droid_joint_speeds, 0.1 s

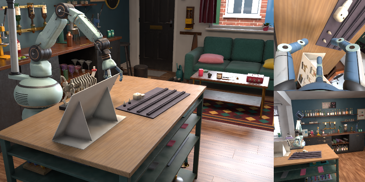R joints 89 33 98 10 30 4, 5 -601 154, 0 -33 -95, -19 -93 32, 70, tips 0 -43 147, 37 22 147, -37 22 146. Torso joints 307. Base. Camera -1505 -1522 683, 85 42 -32, 45 -89 0

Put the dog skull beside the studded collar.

[-0.07, 0.20, -0.27, 0.06, 0.14, -0.72, 0.51, 0.000, 0.000, 0.000, 0.000, 0.000, 0.000, 0.000, 0.000, 0.000, 0.000, 0.000, 0.000, 0.00]
